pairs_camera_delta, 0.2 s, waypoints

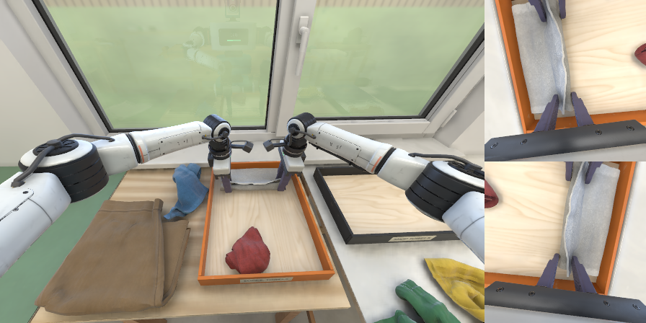R 144 84 662, -8 71 71, -4 -71 70, 33. L -53 89 657, 7 69 72, 4 72 -69, 33. Base. Head 0 41. Camera 530, 0 -75 -66

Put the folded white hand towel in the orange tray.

R: position x=+0 y=+2 z=-3 rotation rx=+0.1 ry=+0.0 rz=+0.0 grip=+6 | L: position x=+0 y=+2 z=-2 rotation rx=-0.5 ry=+0.0 rz=+0.0 grip=+6 | base forward=+0 left=+0 turn_left=+0.0
